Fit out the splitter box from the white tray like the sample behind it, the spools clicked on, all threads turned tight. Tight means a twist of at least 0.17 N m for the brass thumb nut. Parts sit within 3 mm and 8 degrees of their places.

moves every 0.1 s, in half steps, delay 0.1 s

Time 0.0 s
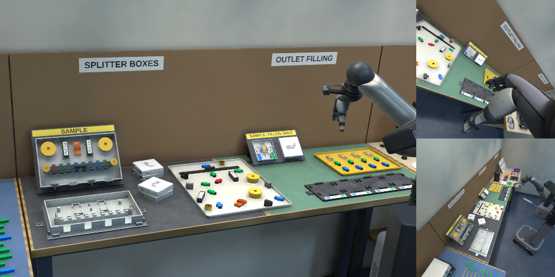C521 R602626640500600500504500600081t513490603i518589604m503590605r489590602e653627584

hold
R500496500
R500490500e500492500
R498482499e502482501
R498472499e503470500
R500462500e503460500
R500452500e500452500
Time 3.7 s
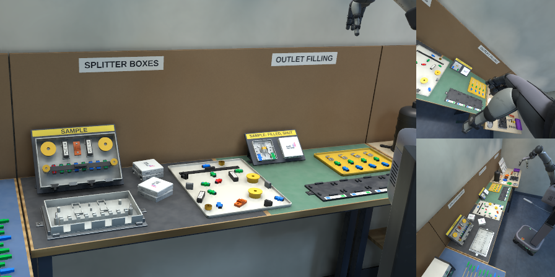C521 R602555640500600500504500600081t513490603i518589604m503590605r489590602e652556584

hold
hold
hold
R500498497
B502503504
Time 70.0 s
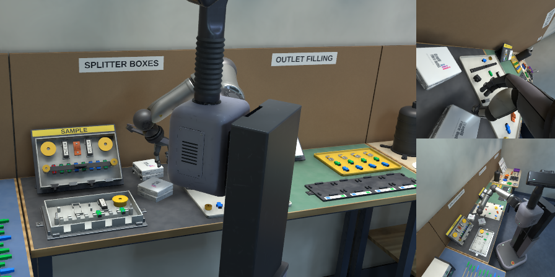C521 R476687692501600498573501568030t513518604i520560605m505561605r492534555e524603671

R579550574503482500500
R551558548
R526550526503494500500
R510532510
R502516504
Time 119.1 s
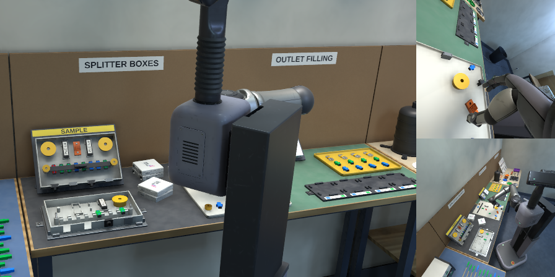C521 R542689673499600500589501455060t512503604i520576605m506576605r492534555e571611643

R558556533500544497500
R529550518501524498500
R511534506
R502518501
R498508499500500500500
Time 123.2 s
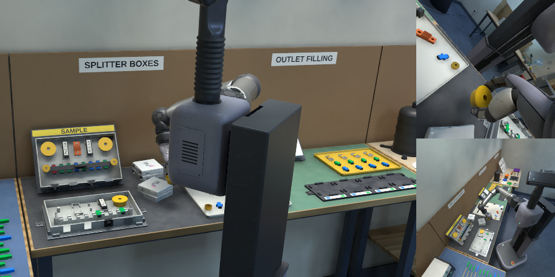C521 R474687655501600500532500405036t513515604i520564605m506564605r492535548e528610670

R348500450500534503500r500501499e379494511
R348500450500534503500e381502502
R348500450500534503500
R348500450500534503500
R346500449500534503500
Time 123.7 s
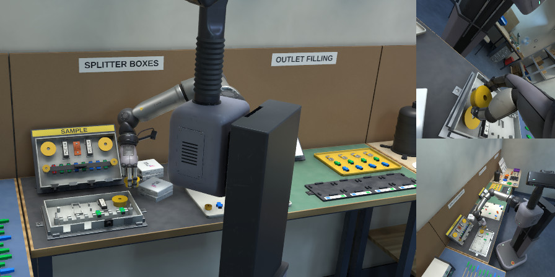C521 R442687645501600500508500400036t513515604i520564605m506564605r492536547e502610670

R346500449499534502500
R346500449502534501500
R348500450502534501500
R351504450502534501500
R367524455500530503500
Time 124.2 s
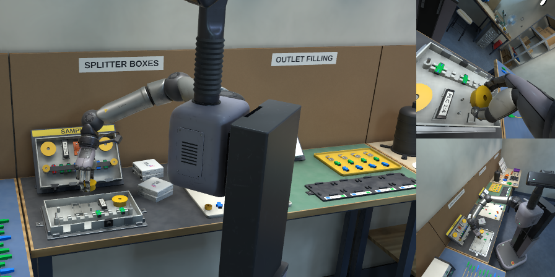C521 R410688635501600500484500401036t513515604i520564605m506564605r492536547e477613660

R389548463500524503500
R426560474500516503500
R460562486
R484546495
R496528499
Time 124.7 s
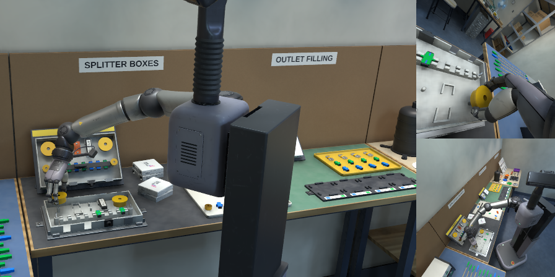C521 R394698630501600499473499404036t512515604i520564605m506564605r492536547e464623648

hold
R501504498502502501500
hold
hold
hold
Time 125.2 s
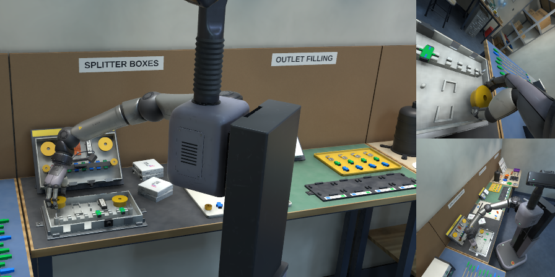C521 R394700630500600500472500404036t512515604i520564605m506564605r492536547e464624648

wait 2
R501502498497500508500
R503508500493500515500
R504510501
R506508499495500509500
R501502498
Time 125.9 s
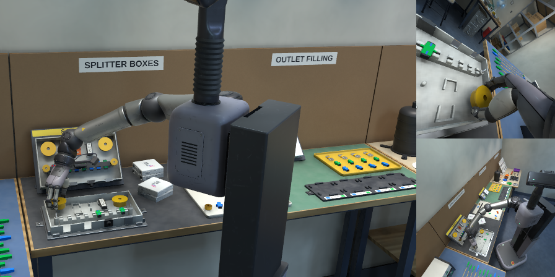C521 R394702630494600497472495404036t512515604i520564605m506564605r492536547e467626650

R498500499
R497500498
R498500496
R501500493t502512498r499501500
hold
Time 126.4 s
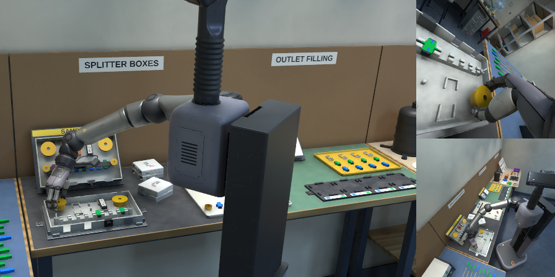C521 R394702630493600496472494404036t512515604i520564605m506564605r492536547e467627650

R505500497
R504500501
R502500501
R499500502
R497500498
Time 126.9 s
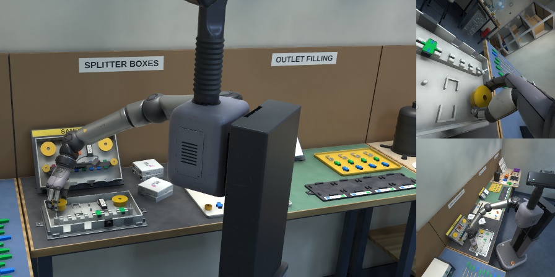C521 R394702630493600496472494404036t513515604i520564605m506563605r491537547e467627650

hold
R501498493
R502500494
hold
R501502498t500513498m500493497
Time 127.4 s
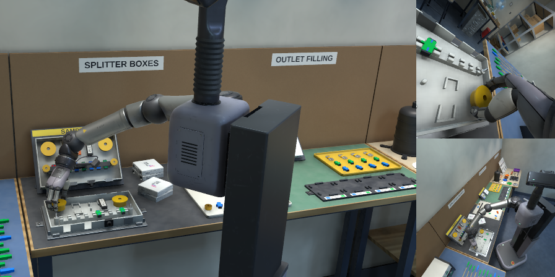C521 R394702630493600496472494404036t514515604i520564605m506563605r491537547e467627650

hold
hold
hold
R501508498
R501516498t500509499i500495500m500495499
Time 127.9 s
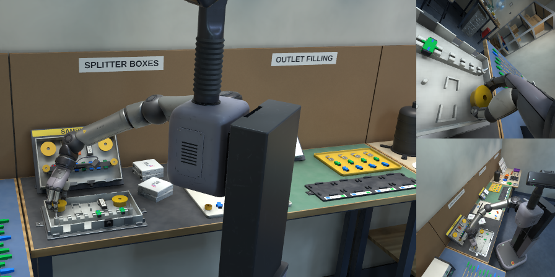C521 R394703630493600496472494404036t513515604i520564605m506563604r491537547e466627649

R501516498t500503500i500498500m500498500
Rt500499500i500501500m500501500
R501502498t500498500i500502500m500502500e502510497
R501502498t500497500i500504500m500503500e502512497
Rt500496500i500504500m500504500e504510498
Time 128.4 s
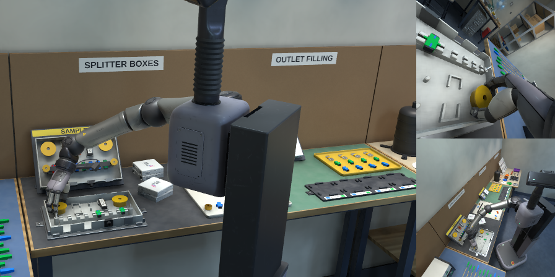C521 R394705630493600496472494404039t513513604i520565605m506565605r491537547e466630648

Rt500492500i500507500m500507500r500499503
Rt500490500r501498505
R501500498t500490500m499506500r501498505
R500490500t500490500r500498505
R500480500m499505501r500499504
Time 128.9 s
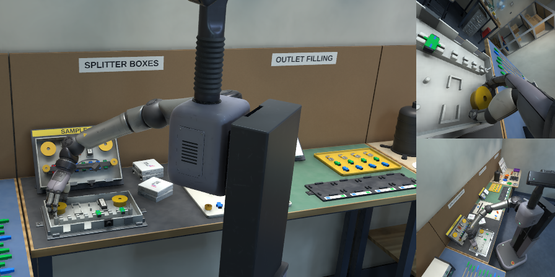C521 R394705630493600496472494404051t513507604i520572605m506570605r492534552e467630648

R498468499m499505501
R498464499500500500500t498502500i500496500m499497501
R498474499t499512500i500488500m500488500
hold
R501494498t500511500i500495500m500494499
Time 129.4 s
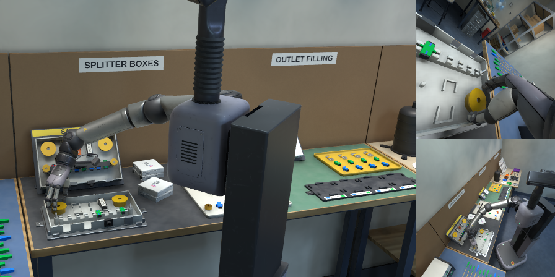C521 R394700630493600496472494404044t513509605i520566606m505566606r492534555e468627651

Rt500502500i500499500m500498499
Rt500504499i499496499m500496499
Rt500502500i500497500m500497500
R500500497t500504500
R500502497t500504500i500498500m500499500
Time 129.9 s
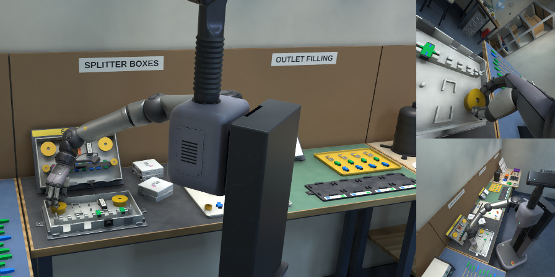C521 R394700630493600496472494404030t513517604i520560605m505560605r492534555e468627651

R500508497t500502500i500499500
R502512497t500504499i500498499m500498499
R502518497t499502500i500501500m500500501
R501522496
R501526496
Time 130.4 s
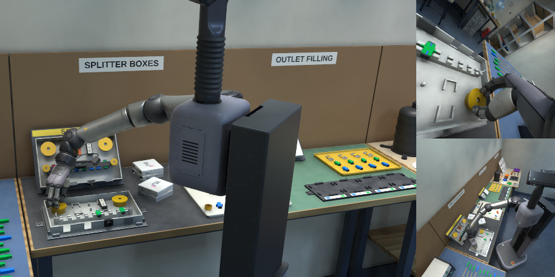C521 R394700630493600496472494404028t512518604i520558605m505559606r492534555e467627650

R500532497t501504499i500500501m500498499
R500534497t501509499i500498500m500496499r500500498
R500534497t501512498i499496499m500495498
R500534497i499496499r500500497
Rt501510498m500499499
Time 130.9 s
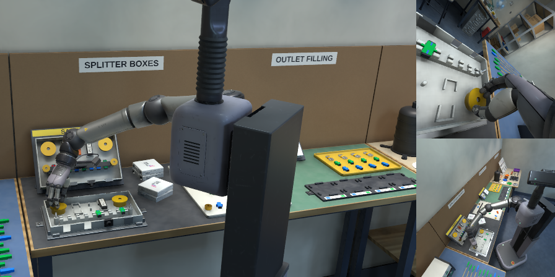C521 R394701631492600497471495404022t512520603i519554604m505554604r492534553e467627649

R499524492t500499501i501505501m500505501r500500502
R500514490t500493502i501510502m500510502r500500503
R499504492t500483502i501520501m500517502
R501496496t501482501i500520500
R500492500t501483500i500512499m500509500
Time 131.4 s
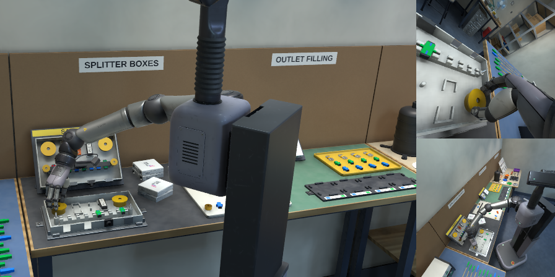C521 R394701629493600497472495404046t513512605i520571606m505569606r492534555e467627650

R502490501t501485499i500502500
R501490498t500498499
Rt499501499i500497500
Rt498503500
Rt499503500
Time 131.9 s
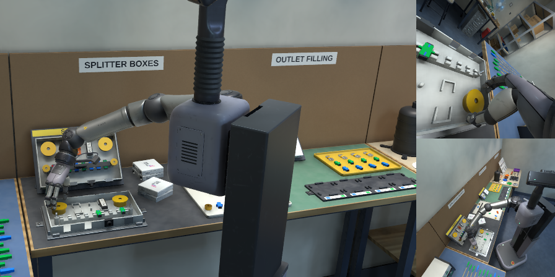C521 R394699630493600496472494404057t513503604i520573605m505573606r492534555e468626651

R501504498t499503500
R502510497t500502500
R501522496
R500530497t500505500i500495500m500496499
R501528498t500506500i500494500m500495499
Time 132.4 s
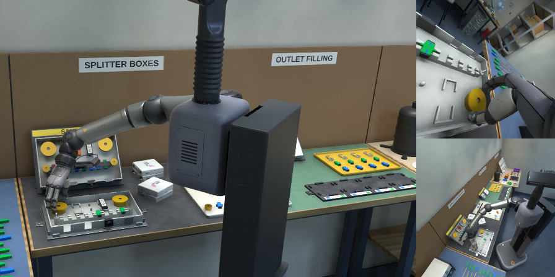C521 R394703630493600496472494404053t513506604i520572605m505572605r492534555e467628649

R501520498t500506500m500495500
Rt500505500i500495500m500495500
Rt500504500i500495500m500496500
Rt500504500i500495500m500495500
Rt500504500i499500500m500495500
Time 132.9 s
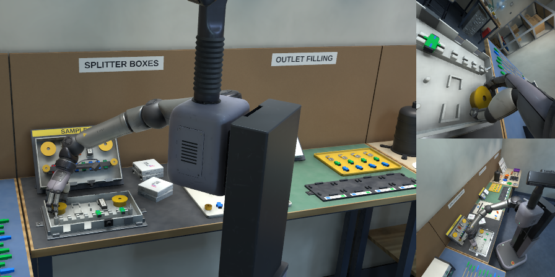C521 R394705630493600496472494404039t513513604i520564605m505564605r492534555e467630648

Rt500499500i500501500m500498500
Rt500504500i500498500
Rt500510499i500495499m500497499r500500498
R501498498t501514498i499493499m500495498
R501496498r500500497
Rt501513498i499493499m500493498
Rr500500498
R500494497r500500498
Rr500500498
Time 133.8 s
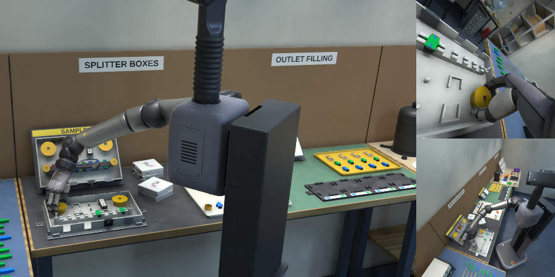C521 R394705630493600496472494404036t513514604i520563605m505563605r492534551e467630648

hold
Rr500500498
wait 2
Rr500501498
R500500497
R500502497
R501504498t500507499i500497499m500497499
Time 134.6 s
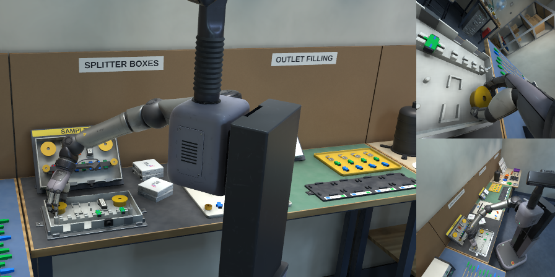C521 R394705630493600496472494404036t513514604i520563605m506563605r492535547e467630648

R501504498t499500500i500499500m500499500r500499501
Rt500498500i500502500m500502500
Rt500497500i500503500m500503500
Rt500496500i500504500m500504500
Rt500492500i500507500m500507500r500500502
Rt500491500i500506500m500506500r500500504
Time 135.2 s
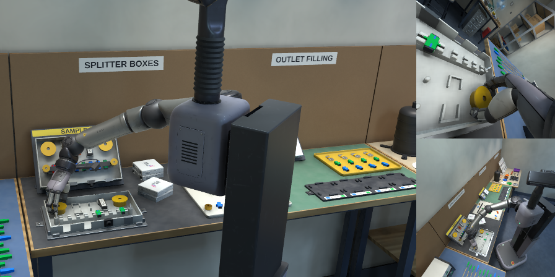C521 R394705630493600496472494404042t513512604i520567605m506567605r492534548e466630648

Rt500490500m500506500r500500505
Rt500491500i500502500m499506500r500500505
Rt500491500
Rt500491500m499506500
R500500500m499506501r500500501
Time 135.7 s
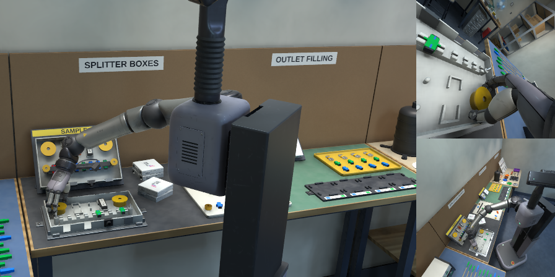C521 R394705630493600496473494404052t513507605i520572605m506570605r492534555e467630648

R500482500m499507500
R500460500t499493499m498507500
R497430500
R498412499501500498500t499500500i499499500m499499500
R500418500505500491500t499507500i499497500m501493500r500500499
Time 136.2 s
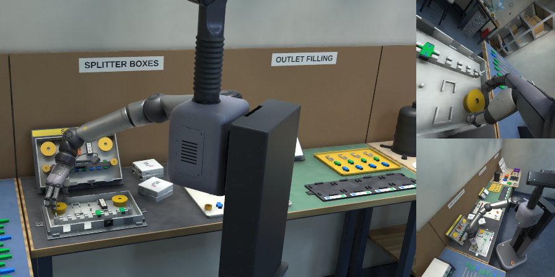C521 R394696630493600496472494404061t513501604i520572605m504577605r492534555e468624652

R500434497508500486500t500514500i499495500m501491499r500500497
R498460496507500488500t500503500i500501500m501499500r500500501
Rr500500501
Rt500496500
hold
